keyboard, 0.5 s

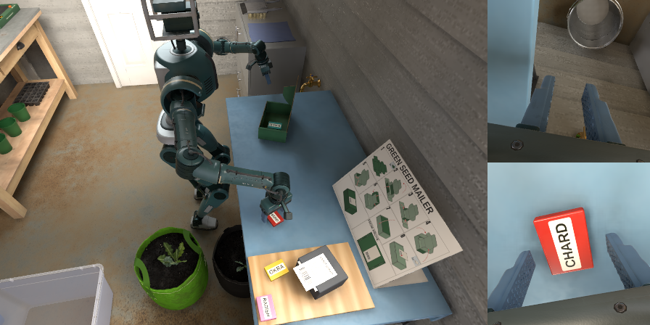R 111 947 555, -3 100 4, -83 -1 -56, 76. L 139 913 1414, 31 95 3, -14 1 99, 30. Base. Camera 975, 0 76 65, 100 0 0

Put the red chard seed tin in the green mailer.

R> d2 f11 s2 i5 j3 x40
